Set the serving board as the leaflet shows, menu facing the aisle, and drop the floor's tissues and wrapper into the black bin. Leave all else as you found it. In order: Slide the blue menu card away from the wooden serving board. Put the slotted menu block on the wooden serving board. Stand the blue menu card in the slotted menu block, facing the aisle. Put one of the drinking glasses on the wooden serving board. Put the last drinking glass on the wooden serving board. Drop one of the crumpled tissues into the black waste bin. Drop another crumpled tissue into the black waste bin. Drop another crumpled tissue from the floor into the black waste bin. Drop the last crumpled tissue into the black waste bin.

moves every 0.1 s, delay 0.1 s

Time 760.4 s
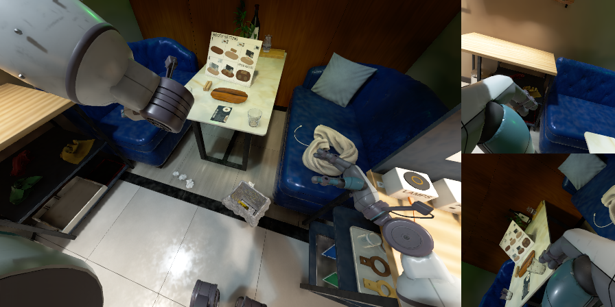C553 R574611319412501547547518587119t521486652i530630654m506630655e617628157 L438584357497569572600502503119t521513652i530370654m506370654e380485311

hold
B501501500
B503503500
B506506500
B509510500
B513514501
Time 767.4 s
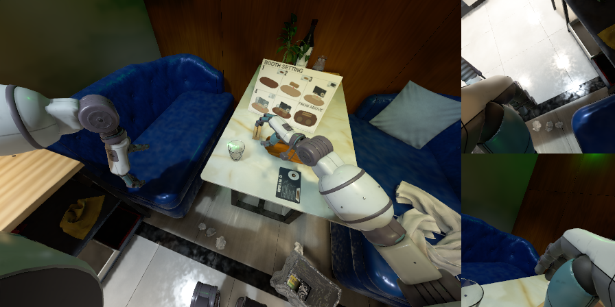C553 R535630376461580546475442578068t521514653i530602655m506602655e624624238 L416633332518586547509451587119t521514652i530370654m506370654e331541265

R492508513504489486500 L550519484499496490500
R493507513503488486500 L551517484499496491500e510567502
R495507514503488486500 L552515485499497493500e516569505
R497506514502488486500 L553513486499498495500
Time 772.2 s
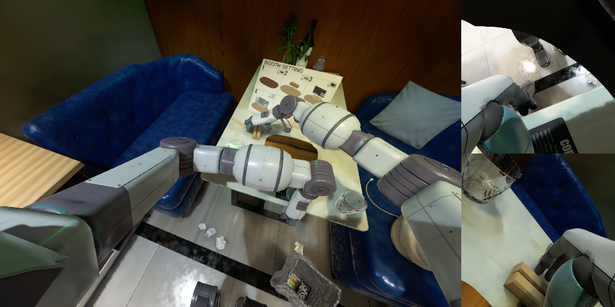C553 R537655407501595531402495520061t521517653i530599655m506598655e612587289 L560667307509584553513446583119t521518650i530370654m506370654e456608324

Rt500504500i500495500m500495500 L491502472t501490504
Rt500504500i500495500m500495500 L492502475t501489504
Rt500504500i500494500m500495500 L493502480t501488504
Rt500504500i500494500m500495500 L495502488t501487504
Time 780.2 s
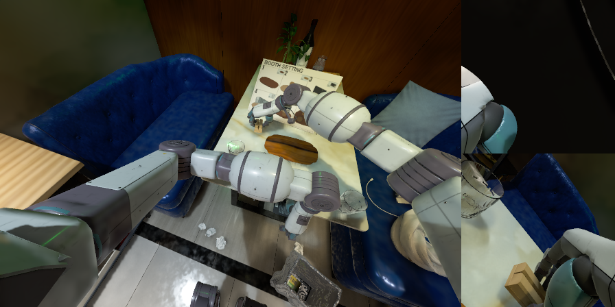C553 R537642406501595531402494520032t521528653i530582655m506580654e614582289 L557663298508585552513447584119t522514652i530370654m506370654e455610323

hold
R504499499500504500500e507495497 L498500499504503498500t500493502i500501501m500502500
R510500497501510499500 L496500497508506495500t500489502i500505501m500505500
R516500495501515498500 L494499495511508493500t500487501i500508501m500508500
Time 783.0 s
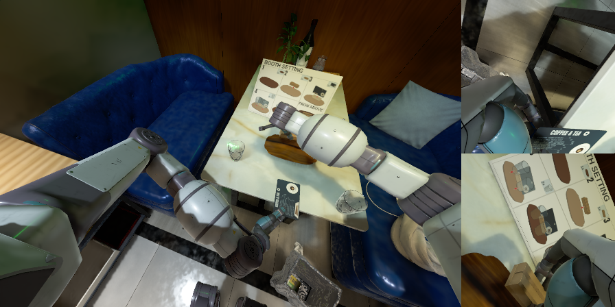C553 R579644389549587495529489595032t521529653i530582655m506580654e620592279 L549660296579500562500400500034t521469653i529415655m506415654e428603327

R506514503499505499500
R502511503
hold
R500500499500500499500
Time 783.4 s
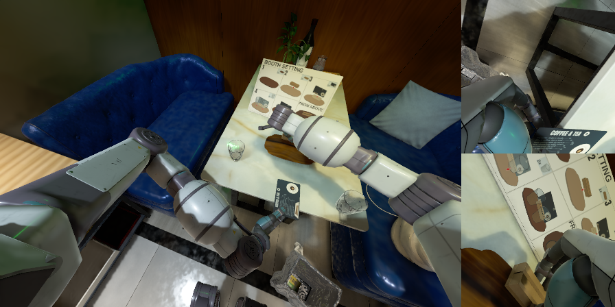C553 R581647390549587493533489594032t521529653i530582655m506580654e618594279 L549660296579500562500400500034t521469653i529415655m506415654e428603327

hold
R500500500
Rt503524494i499481494m500498500 Lt500498500i500503500m500502500
R500503499t503521495i499483495m500500501 Lt500495500i500507500m500505500
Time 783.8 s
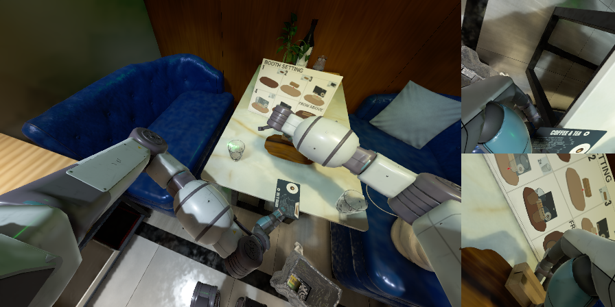C553 R581647390550586492533489594032t521529653i530582655m506580654e618594280 L549660296579500562500400500034t521469653i529415655m506415654e428603327

R500506498500499500500t503518496i500485496 Lt500495500
R500508498t503517496i500486496 Lt500495500i500507500m500505500
R500507499t503515497i500487496 Lt500496500i500507500m500505500
Rt503514497m500501500 Lt500496500i500507500m500505500
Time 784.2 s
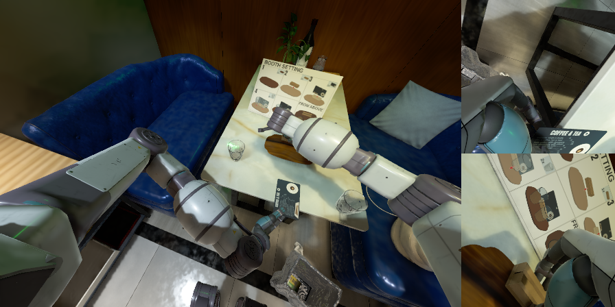C553 R581650390550586493532489594033t521528653i530583655m506581655e618595279 L549660296579500562500400500020t522463653i529424655m506422655e428603327

Lt500496500i500507499m500505500
Rt503513498i499488497 Lt500495500i500507499m500505500
Rm500499500 Lt500495500i500506500m500505500
Lt500495500i500505500m500505500
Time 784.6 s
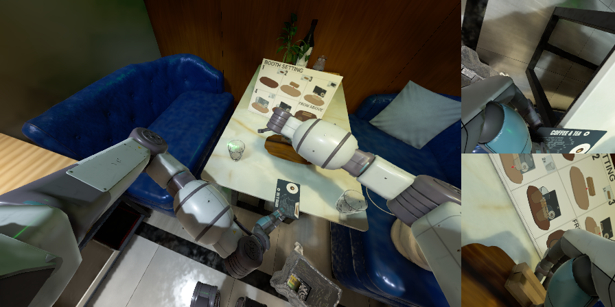C553 R581650390550586493532489594034t521528653i529583655m506582655e618595279 L550660296579500562500400500007t522458653i529433655m506428655e428603327

Lt500495500m500505500
Rt503512498 Lt500495500m500505500
Lt500497500m500505500
Ri500488497 Lt500496498i500504498m500500499
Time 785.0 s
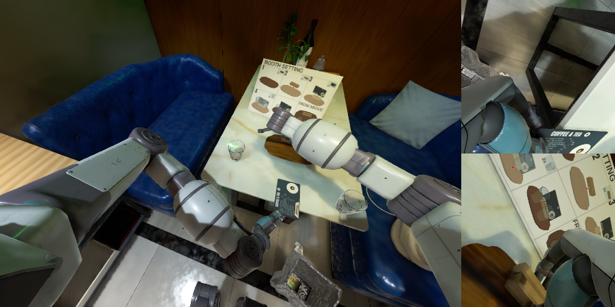C553 R581650390550586493532489594034t521528653i529583655m506582655e618595279 L550660296579500562500400500000t522454654i529435655m506433655e428603327

L500499500t500492497i500507497m500501498
L500492500t501489496i500509497m500501498e503495503
L501484501e503491506
L503479505m500503499e502487507
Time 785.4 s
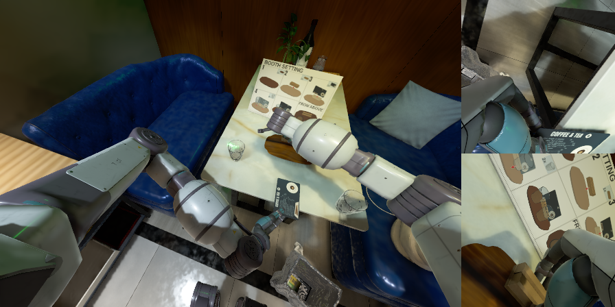C553 R581650390550586493532489594034t521528653i529583655m506582655e618595279 L549658296579500562500400500000t522452653i530436654m506433654e429601328

L504479510e501486508
L504483512
L504490511
L503494507
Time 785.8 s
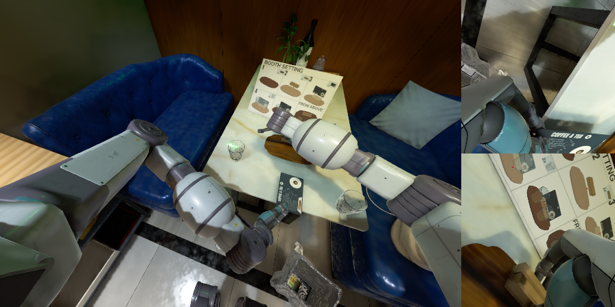C553 R581650389550586493532489594034t521528653i529583655m506582655e618595279 L551650299579500562500400500000t522453653i530437654m506434654e429596331

hold
hold
hold
Rt501506499i500494499 L497498502502500504500
